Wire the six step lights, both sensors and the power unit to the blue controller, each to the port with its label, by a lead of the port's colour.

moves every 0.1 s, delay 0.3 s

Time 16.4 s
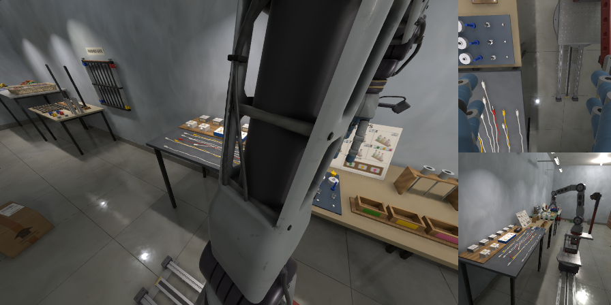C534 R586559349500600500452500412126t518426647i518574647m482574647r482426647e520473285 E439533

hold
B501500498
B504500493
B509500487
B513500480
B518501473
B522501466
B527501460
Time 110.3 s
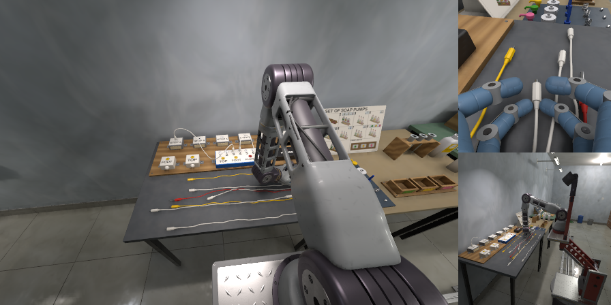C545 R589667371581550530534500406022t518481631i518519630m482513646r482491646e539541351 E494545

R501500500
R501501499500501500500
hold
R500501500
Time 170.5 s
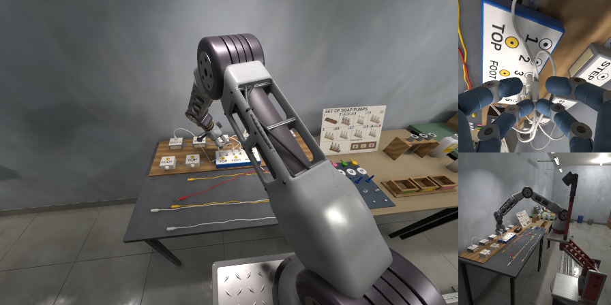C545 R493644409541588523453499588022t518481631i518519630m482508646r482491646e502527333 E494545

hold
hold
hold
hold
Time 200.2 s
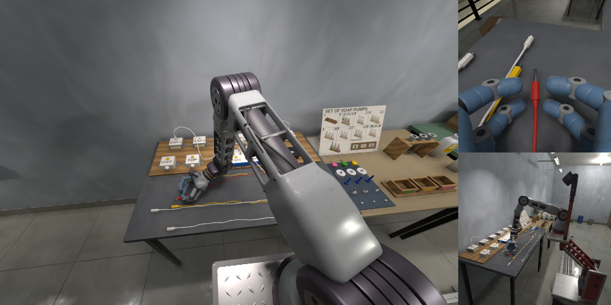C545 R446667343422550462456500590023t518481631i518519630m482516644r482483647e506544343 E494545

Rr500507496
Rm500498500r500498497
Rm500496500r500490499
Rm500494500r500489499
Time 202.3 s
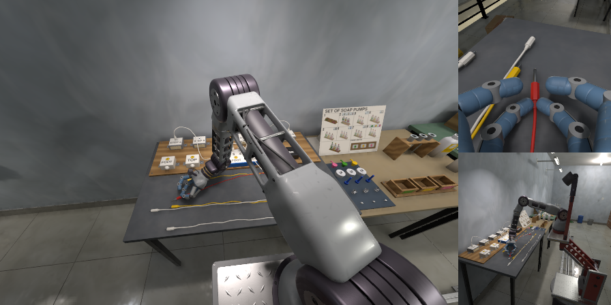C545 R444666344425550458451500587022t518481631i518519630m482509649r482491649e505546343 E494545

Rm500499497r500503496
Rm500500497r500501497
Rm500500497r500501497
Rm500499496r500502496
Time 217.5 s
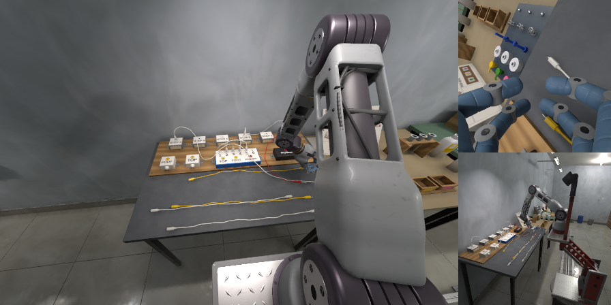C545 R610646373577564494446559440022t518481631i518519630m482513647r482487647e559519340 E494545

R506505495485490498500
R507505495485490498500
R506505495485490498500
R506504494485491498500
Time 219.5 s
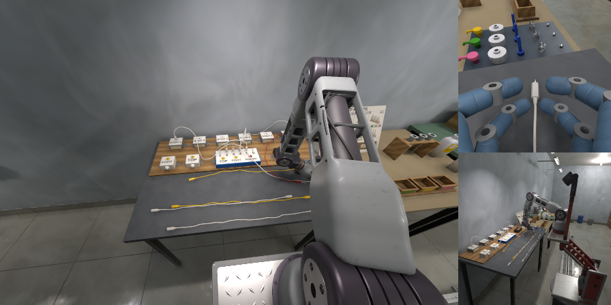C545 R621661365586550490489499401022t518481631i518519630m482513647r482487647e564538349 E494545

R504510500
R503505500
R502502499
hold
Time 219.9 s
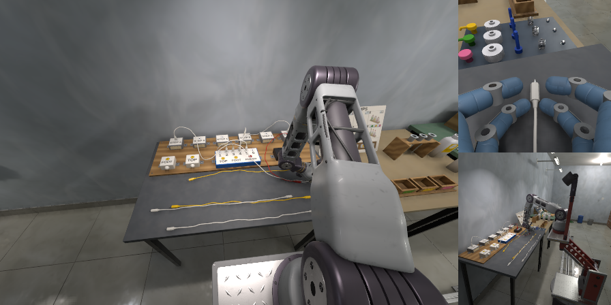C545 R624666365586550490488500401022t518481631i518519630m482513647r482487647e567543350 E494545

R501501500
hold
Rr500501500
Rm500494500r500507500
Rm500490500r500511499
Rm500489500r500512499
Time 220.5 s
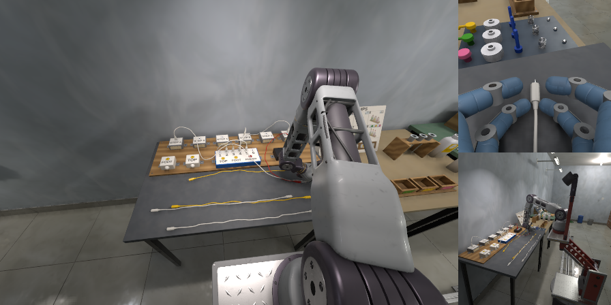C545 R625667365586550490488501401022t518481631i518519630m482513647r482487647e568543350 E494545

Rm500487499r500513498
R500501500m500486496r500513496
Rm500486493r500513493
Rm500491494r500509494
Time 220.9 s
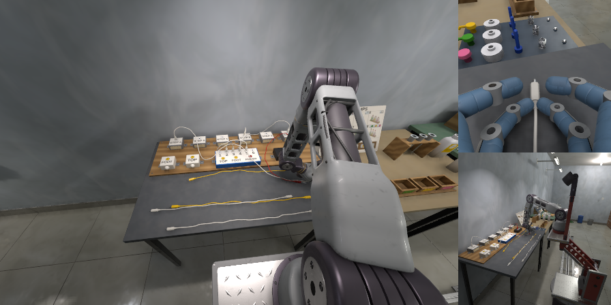C545 R624666365586550490488501401022t518481631i518519630m482509649r482491649e567543350 E494545

Rm500495496r500505496
Rm500496496r500504496
Rm500496496r500504496
Rm500496495r500505495
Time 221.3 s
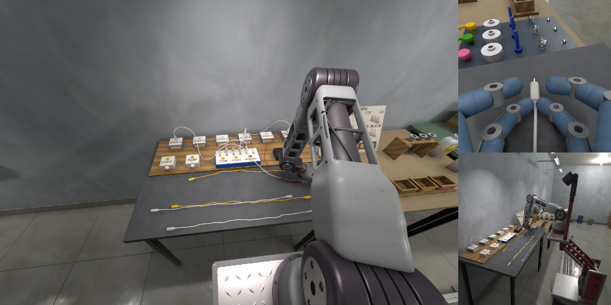C545 R625667365586550490488500401022t518481631i518519630m482509648r482491648e567543350 E494545

Rm500494496r500506496
hold
Rm500489495r500512494
Rm500483490r500517490
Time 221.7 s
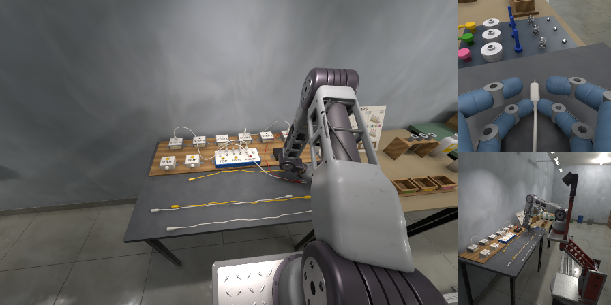C545 R624667365586550490489500401022t518481631i518519630m482510645r482491645e567543350 E494545

Rm500483491
Rr500516491
Rm500484492
hold
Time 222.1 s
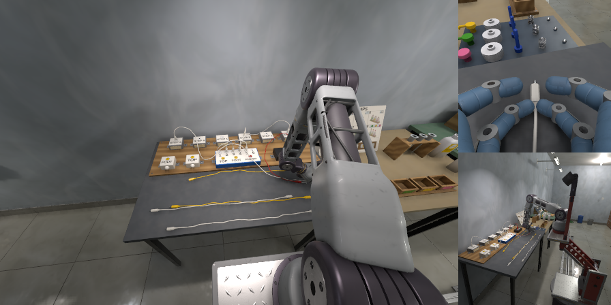C545 R624667365586550490488501401023t518481631i518519630m482509644r482492644e567543350 E494545

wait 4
R494494502
R487487505
R481479507
R478476508
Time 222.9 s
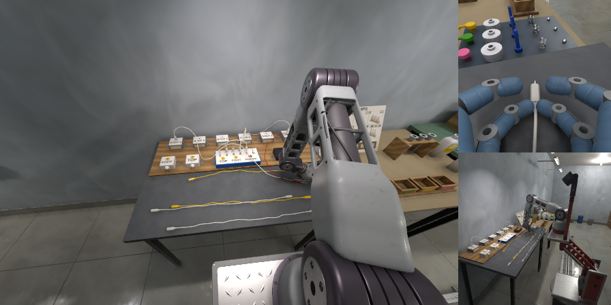C545 R624666365586550490488501401023t518481631i518519630m482509644r482492644e567543350 E494545

R479478508
R485484506
R492491503
hold
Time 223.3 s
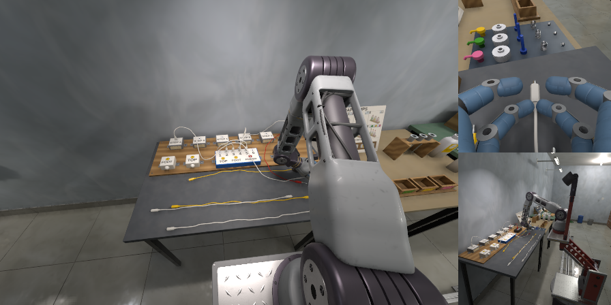C545 R615657369586550491489501401023t518481631i518519630m482509644r482492644e559535348 E494545

hold
hold
R501494508504500501500
R502488516508500503500
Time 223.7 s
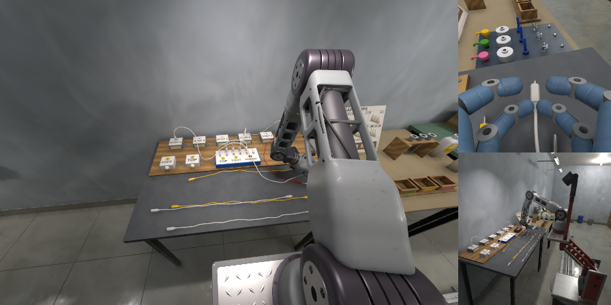C545 R613654369586550490488501401023t518481631i518519630m482509644r482492644e557533347 E494545

R503482523513499505500
R503479527516499507500
R503475528517499508500
R503474529516499507500
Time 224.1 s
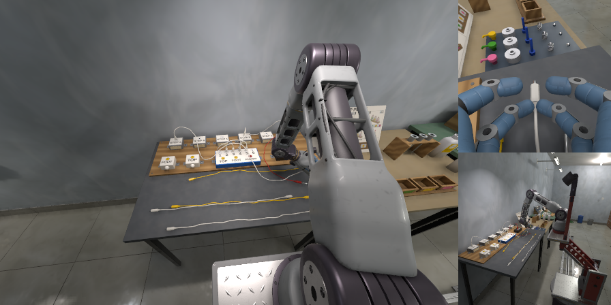C545 R613650376584554497489511401023t518481631i518519630m482509644r482492644e558527345 E494545

R502473529516499507500
R502473529516499508500
R502472528516499508500
R501472529516498508500
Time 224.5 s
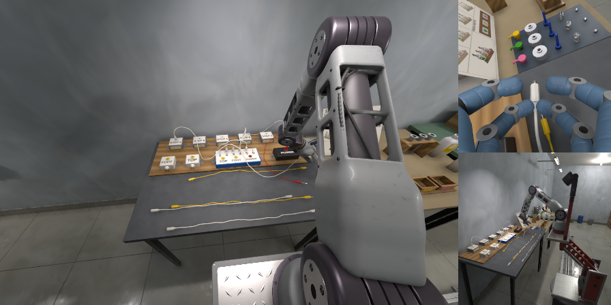C545 R614639389577562512487534407023t518481631i518519630m482509644r482492644e561516338 E494545

R500472530516498509500
R500472530516498510500
R500473530515498510500
R500474530515497510500
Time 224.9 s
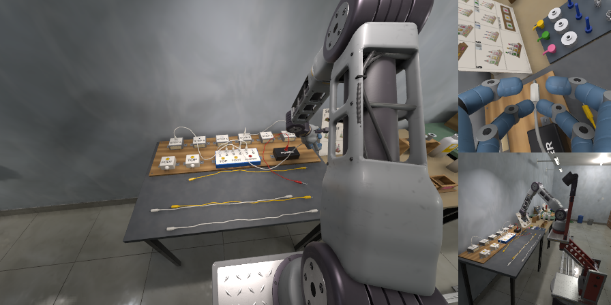C545 R614627402568567529484553417023t518481631i518519630m482509644r482492644e563507331 E494545

R500476532514497511500
R499479532513497511500
R499484532512497511500
R500489530511497511500
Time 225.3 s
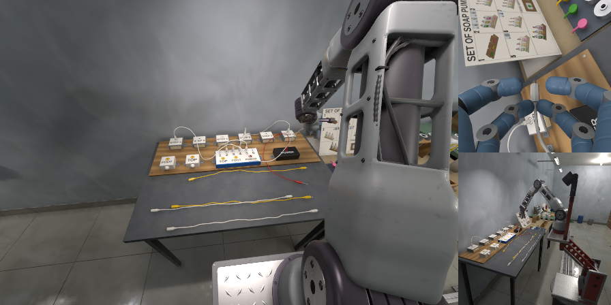C545 R614616416556568546477567430023t518481631i518519630m482509644r482492644e566502326 E494545

R499493530509496512500
R496496531508496514500
R493499529507495515500
R490501525506495516500
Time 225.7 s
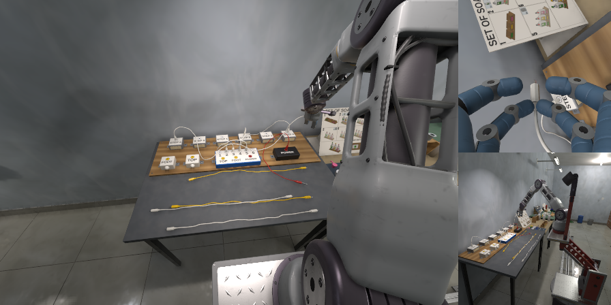C545 R613610430542569559467573439023t518481631i518519630m482509644r482492644e569503326 E494545

R488502518503495515500
R486505511501495513500
R484506508499496512500
R482509505497496512500
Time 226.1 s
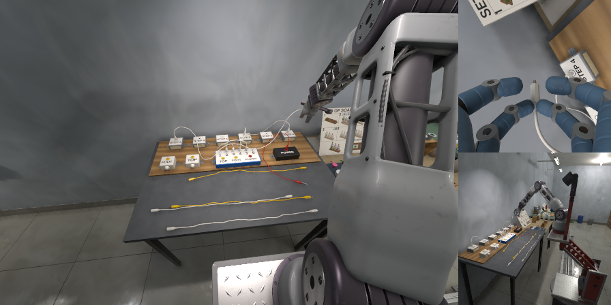C545 R608611440522571567455568442023t518481631i518519630m482509644r482492644e573507328 E494545

R479512501495495513500
R476514500494495514500
R474516500493495515500
R473517503493494515500
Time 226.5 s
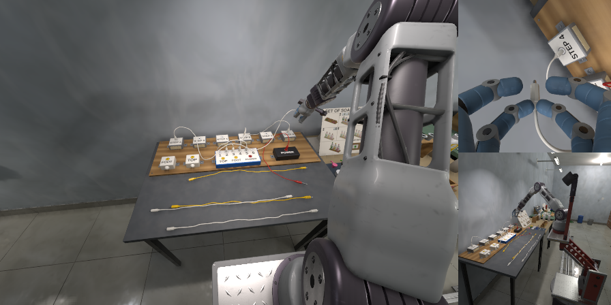C545 R599615442504576565447557437023t518481631i518519630m482509644r482492644e575510330 E494545

R473517506492494515500
R472519511490494514500
R472521515489494513500
R473525518487494511500
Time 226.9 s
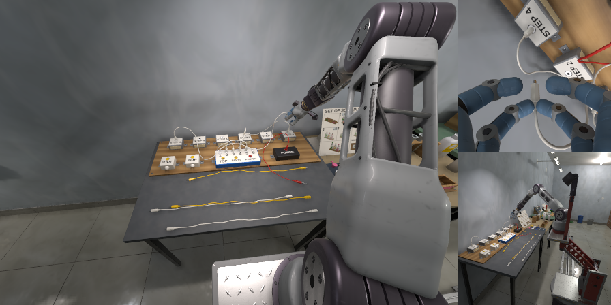C545 R587623443481581555443537427023t518481631i518519630m482509644r482492644e576517335 E494545

R474528519487494509500
R477533515487496507500
R480535509488497504500
R487531505492498502500
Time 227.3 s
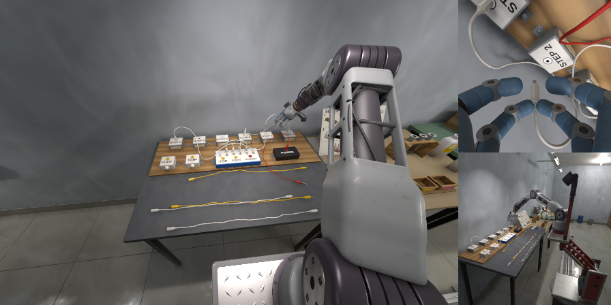C545 R574633450464586537445512417023t518481631i518519630m482509644r482492644e576536345 E494545

R493522503
R497511502
hold
hold
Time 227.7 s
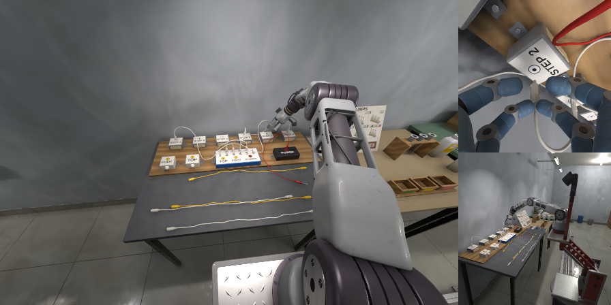C545 R568646452459588524448500415023t518481631i518519630m482509644r482492644e574555351 E494545

R500500500
R500504500500500502500
R501507500501500503500
R501508499
R500506500501500502500
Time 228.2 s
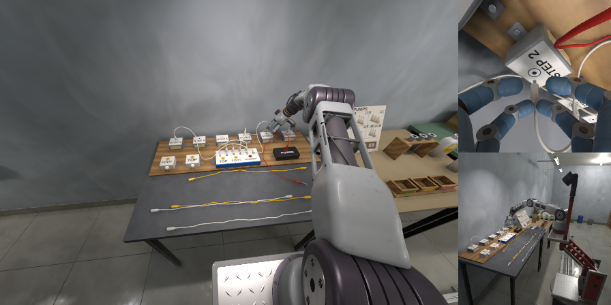C545 R568647452459588525448500415023t518481631i518519630m482509644r482492644e574557352 E494545

R500506500500500501500
R501505500
R500505500
R500507500
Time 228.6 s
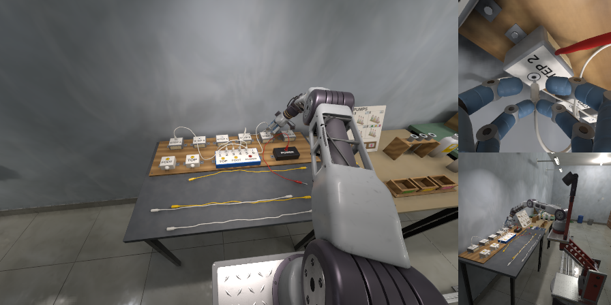C545 R568651452456586526448499415023t518481631i518519630m482509644r482492644e575559352 E494545

R500509499
R500511499
R500512499
R499514499
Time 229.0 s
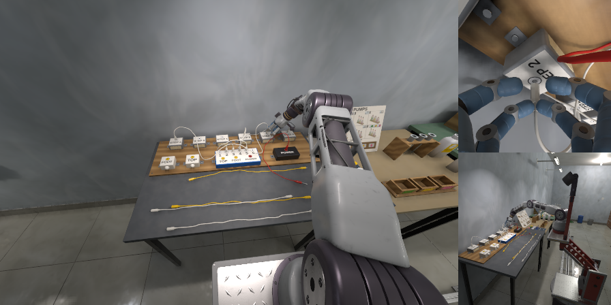C545 R568652453456586526448499415023t518481631i518519630m482509644r482491644e575561352 E494545

R499517499
R499518499
hold
R499513498
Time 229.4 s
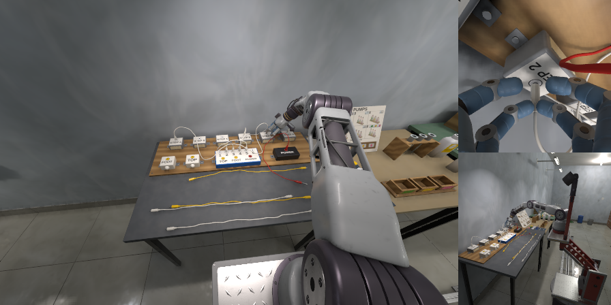C545 R568654453455586526448499415023t518481631i518519630m482509643r482491643e575563352 E494545

R499506498
R499498499
R499497499
hold
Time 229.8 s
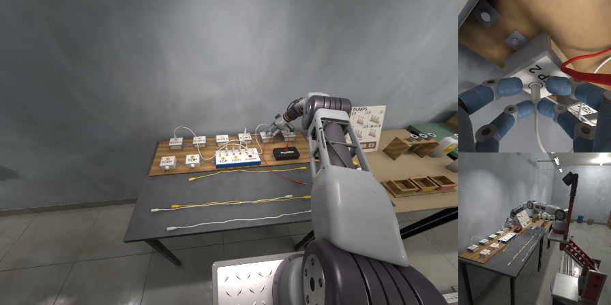C545 R568654453455585527448499415023t518481631i518519630m482510643r482492643e576562352 E494545

Rr500517491
hold
Rm500504499r500496499
Rm500510499r500490499
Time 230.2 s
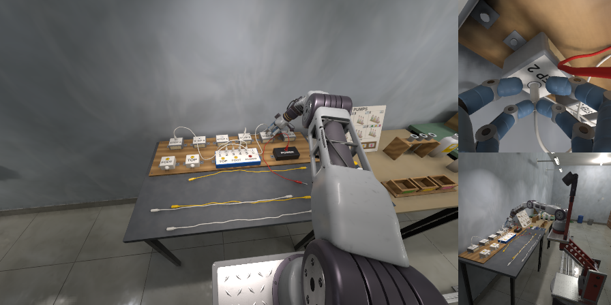C545 R568653452456586526448499415023t518481631i518519630m482509644r482491644e575561352 E494545

Rm500511499r500489499
Rm500509501r500491501
Rm500500502r500500502
Rm500496503r500505503
Rm500494502
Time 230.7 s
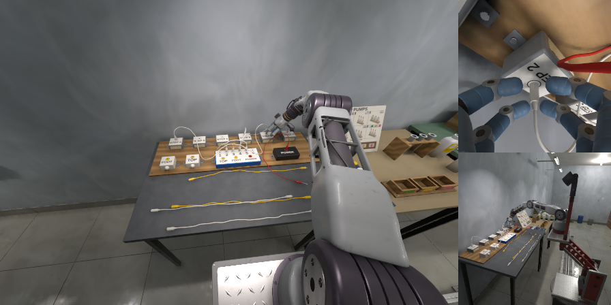C545 R568653452456586526448499415023t518481631i518519630m482517643r482483643e575561352 E494545

Rr500504502
hold
Rm500499501
Rr500501500
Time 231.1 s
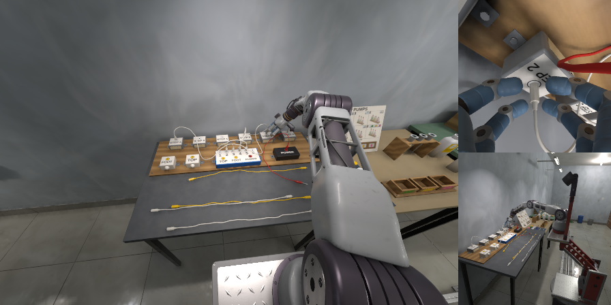C545 R568653452456586526448499415023t518481631i518519630m482515646r482485646e575561352 E494545

hold
hold
R505490498
R509480495
R513469493
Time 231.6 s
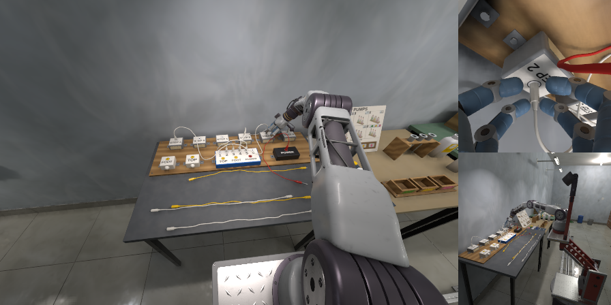C545 R568653452456586526448499415022t518481631i518519630m482513647r482487647e575561352 E494545

R513464493
R509465494500501500500
R501473495499501501500
R486478492496503505500
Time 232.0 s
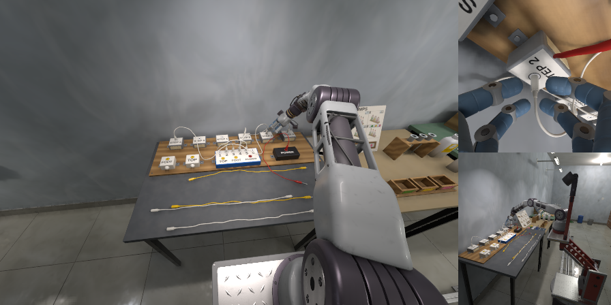C545 R572643450456586526448499415022t518481631i518519630m482513647r482487647e577550349 E494545

R471482488494506509500
R459488486492508511500
R454495485490509512500
R453498483488509512500
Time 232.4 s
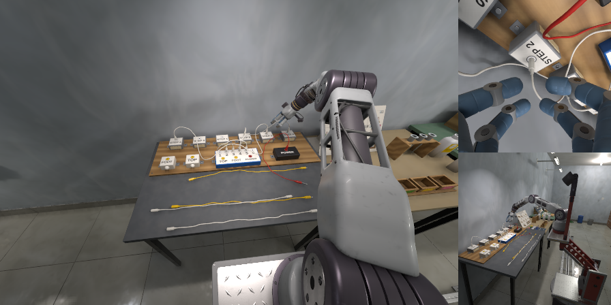C545 R569631447453585525444493417022t518481631i518519630m482513647r482487647e576540347 E494545

R454497482488509512500
R456497481488510511500
R457497480488510511500
R458496479488509511500
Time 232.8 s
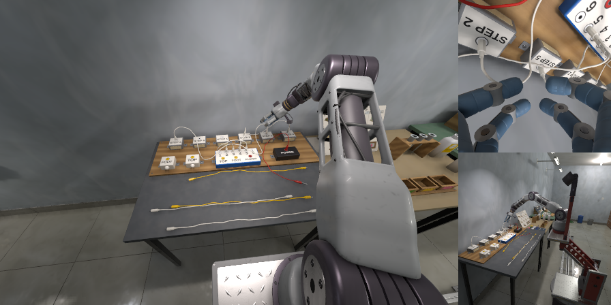C545 R549629439442579519437471428022t518481631i518519630m482513647r482487647e569533346 E494545

R459496478487509510500
R460496478487509510500
R460497477486509510500
R461497477486509509500
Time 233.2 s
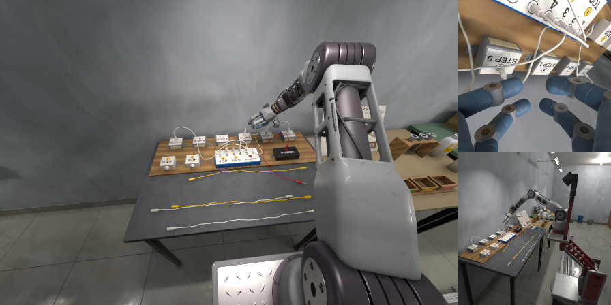C545 R530627430432572515434449445022t518481631i518519630m482513647r482487647e562527344 E494545

R461498476486509508500
R461498476485508508500
R461499476485508508500
R461501476485508508500
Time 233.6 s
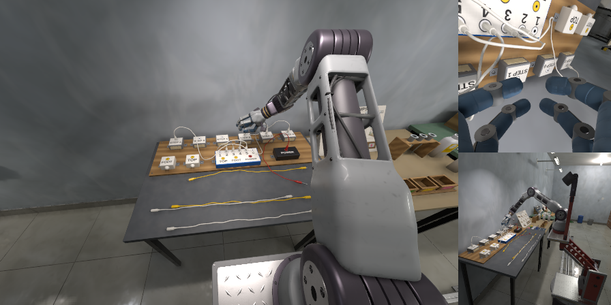C545 R513625420425565511436431467022t518481631i518519630m482513647r482487647e555522342 E494545

R462501475485508507500
R462502474484508506500
R462502474484508506500
R462504474484508506500
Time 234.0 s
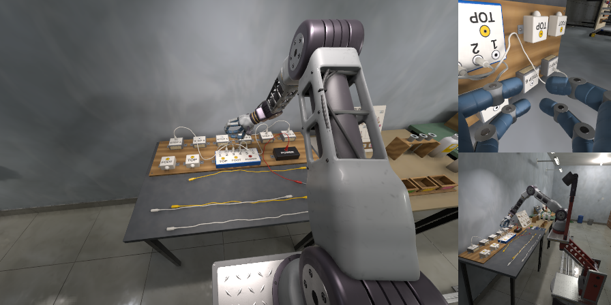C545 R496625409419558507442419493022t518481631i518519630m482513647r482487647e547519341 E494545

R463504473484507505500
R463505472483507505500
R464506472483507504500
R465507471483507503500
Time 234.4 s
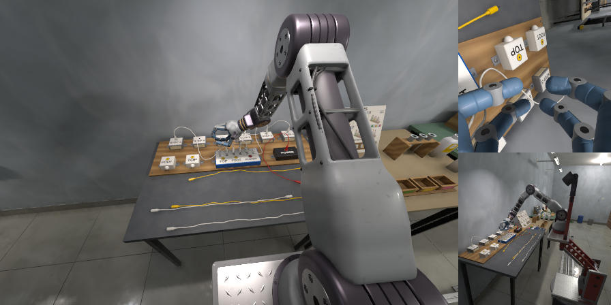C545 R479626397415552504449416520022t518481631i518519630m482513647r482487647e538517339 E494545

R465508471483507503500
R466509470483507503500
R467510469483507502500
R468511468482507501500
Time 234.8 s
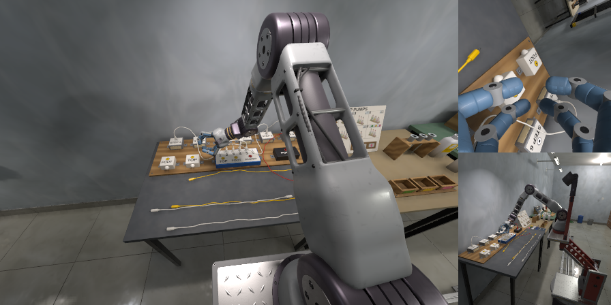C545 R463629385412548500457422546022t518481631i518519630m482513647r482487647e528518338 E494545

R468513468482506501500
R470513467483506501500
R471514465483507500500
R473514465483507499500
